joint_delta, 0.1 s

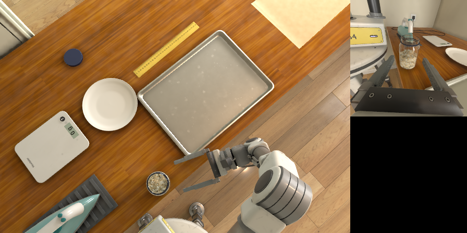R joints -11 57 8 108 33 84 14, 221 216 89, -90 35 -24, 36 93 0, 80. Torso joints 384. Camera 192 212 1062, 14 17 -98, 77 -64 0

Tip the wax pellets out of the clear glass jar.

R487504512536517457489500
